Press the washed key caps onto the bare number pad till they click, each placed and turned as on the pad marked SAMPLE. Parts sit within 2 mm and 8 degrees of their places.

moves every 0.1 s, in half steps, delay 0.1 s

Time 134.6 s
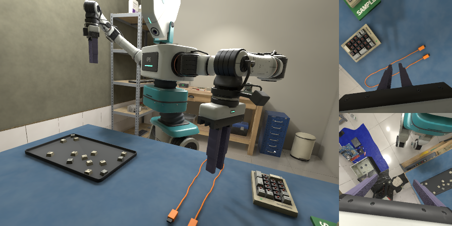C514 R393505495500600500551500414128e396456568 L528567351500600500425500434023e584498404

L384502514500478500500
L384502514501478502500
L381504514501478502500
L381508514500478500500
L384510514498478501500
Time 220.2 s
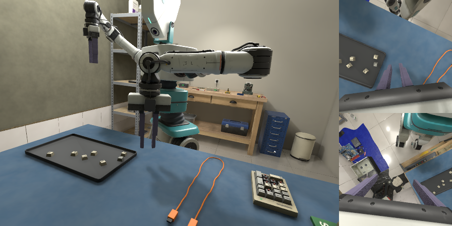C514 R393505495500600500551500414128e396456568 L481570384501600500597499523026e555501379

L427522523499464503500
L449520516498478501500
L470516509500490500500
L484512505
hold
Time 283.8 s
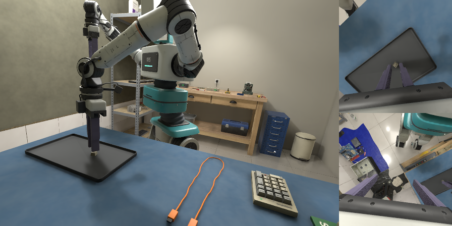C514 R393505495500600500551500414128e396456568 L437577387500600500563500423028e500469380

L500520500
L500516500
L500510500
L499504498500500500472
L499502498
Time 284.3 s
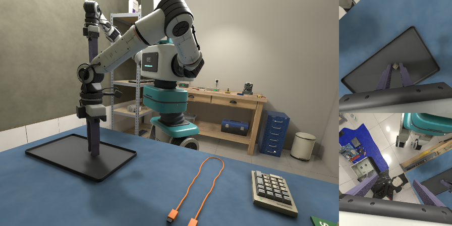C514 R393505495500600500551500414128e396456568 L437581387500600500564500423028e498471380

hold
hold
hold
hold
L500498500
L500484500
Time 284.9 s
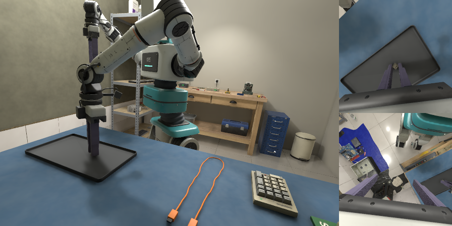C514 R393505495500600500551500414128e396456568 L436581387500600500564500423021e498471380

L504470500
L524470497500494500500
L548480493500488500500
L574484489500480500500
L596486487502474499500
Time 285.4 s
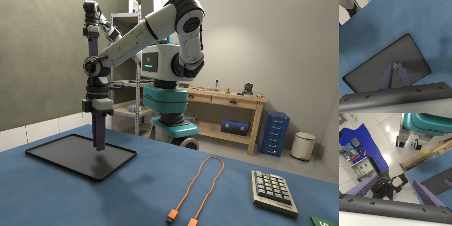C514 R393505495500600500551500414128e396456568 L444575386499600499569500427021e505468379

L611486484502470499500
L614490482499468498500
L591494487499474498500
L567496491501482497500
L556498491500486496500e569544504
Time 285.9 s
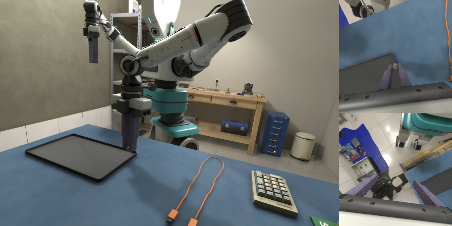C514 R393505495500600500551500414128e396456568 L470572382498600500585502447021e537471378

L555498489500486496500e571564504
L553498490499486498500e567556512
L546498494499488498500e547510518
L543498494499488498500e525458524
L545498493501488497500e516432530
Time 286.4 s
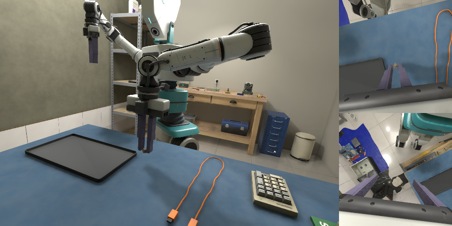C514 R393505495500600500551500414128e396456568 L483572381499600500591501458021e555482381

L545498493502488499500e513436532
L545498493500488500500
L566498489499482498500
L597498486499474498500e542440566
L615496484500468500500
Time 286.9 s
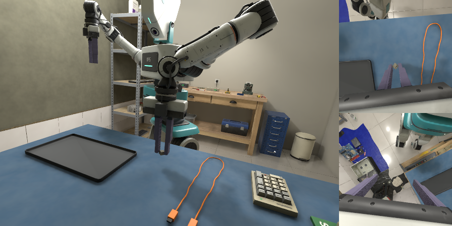C514 R392505495500600500551500414128e396456568 L499571378500600500596500472021e560466390

L621498485500468500500
L621500482501468497500
L621502482501466497500
L621502482501466497500
L623502481499468498500
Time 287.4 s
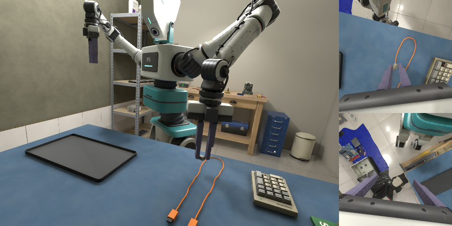C514 R393505495500600500551500414128e396456568 L531571374499600500600501503021e571453411

L621504482501468497500
L620506483502468499500
L614506485502470499500e519508523
L605506486499474498500e511506514
L587506488498482497500
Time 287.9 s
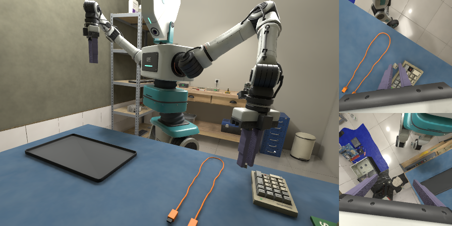C514 R393505495500600500551500414128e396456568 L563573369499600501595501532021e578454422

L565508490499490498500
L541506493501494497500
L521504496
L511502498
hold
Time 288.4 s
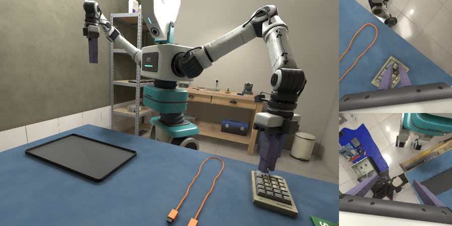C514 R393505495500600500551500414128e396456568 L577574367500600500592500539021e581457424

hold
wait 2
L499506498
L498512497
L498514497
L499510498501500502510
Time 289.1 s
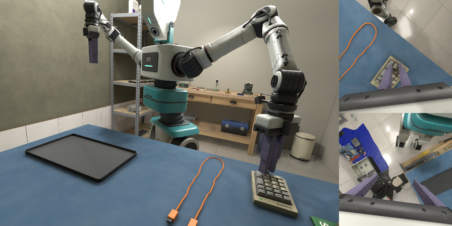C514 R393505495500600500551500414128e396456568 L577575367500600500592500539021e581458423

L500504500499500503504
hold
hold
hold
hold
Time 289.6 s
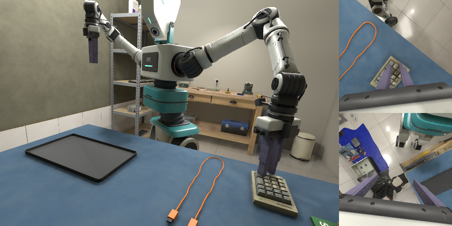C514 R393505495500600500551500414128e396456568 L576577367499600500592501539025e582459422

hold
L500496500
L498492501500500500481
L499494503
hold
L500500500
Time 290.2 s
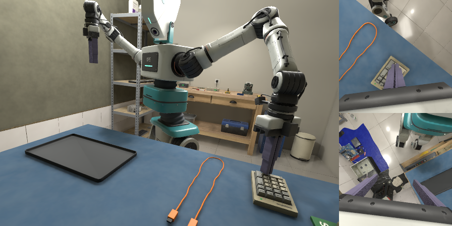C514 R393505495500600500551500414128e396456568 L576576367499600500592501539002e581458423

hold
L499506498
L500514500
L500516500
L500514500
L500514500502500499500
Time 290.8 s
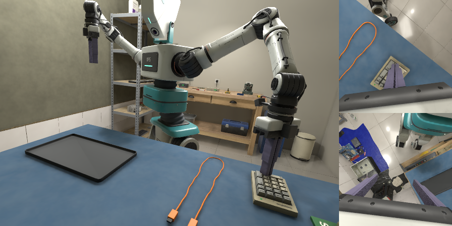C514 R392505495500600500551500414128e396456568 L576577367499600500592501539002e582459422

hold
hold
L500496500
L500478500500500500540
L501456497500500500540
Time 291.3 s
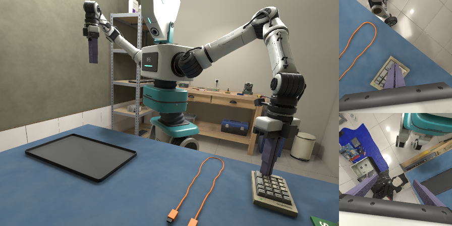C514 R393506495500600500551500414128e396456568 L576577367500600500592500539002e581459422

L500442496500500500540
L499426484500500500540
L500414469500500500540
L499416453500500500540
L497428443500500500540
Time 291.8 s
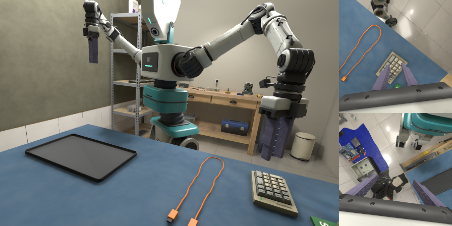C514 R393505495500600500551500414128e396456568 L576559363500600500592500539042e580453428

L496454441501500502540
L497478450500500500536
L497492466
L500498481
hold
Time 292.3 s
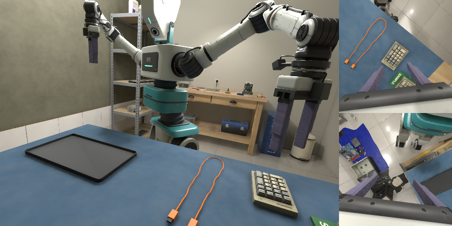C514 R393505495500600500551500414128e396456568 L576548350500600500592500539082e577454420

hold
hold
hold
hold
hold
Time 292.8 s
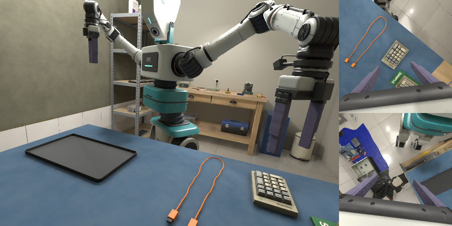C514 R393505495500600500551500414128e396456568 L576548349500600500592500539109e577455420

hold
hold
hold
hold
hold
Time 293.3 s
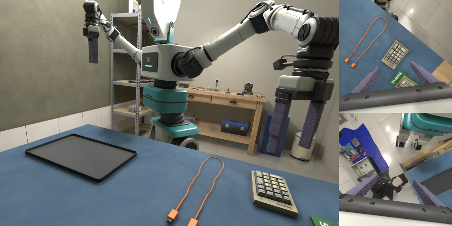C514 R393505495500600500551500414128e396456568 L576548349500600500592500539109e577455420

hold
hold
hold
hold
hold
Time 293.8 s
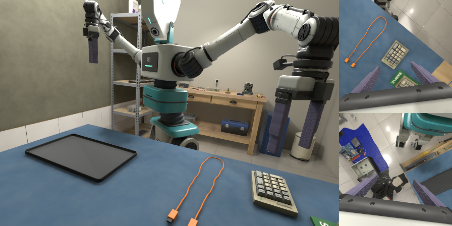C514 R393505495500600500551500414128e396456568 L576548349500600500592500539109e577455420

done
